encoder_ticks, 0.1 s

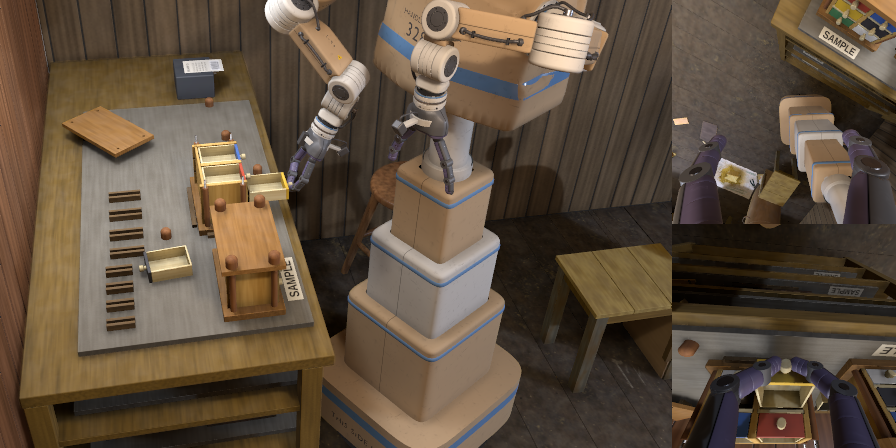R joints 89 -4 -135 109 -70 -34 145, 357 -182 87, 42 -20 -88, 47 88 2, 7, tips 0 -10 145, 0 14 146. L joints 116 26 -101 110 -83 22 -97, 360 197 322, 0 0 -100, 0 -100 0, 126, tips 0 75 146, 0 -74 147. Torso joints 650. Base. Camera 1421 1021 1205, -56 -56 -61, -73 69 4
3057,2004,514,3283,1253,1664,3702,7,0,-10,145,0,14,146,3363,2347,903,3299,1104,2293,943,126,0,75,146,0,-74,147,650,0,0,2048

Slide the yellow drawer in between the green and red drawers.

3061,2021,512,3279,1269,1661,3677,0,0,10,135,0,-19,127,3363,2346,902,3299,1104,2293,943,126,0,75,146,0,-74,147,650,0,0,2048
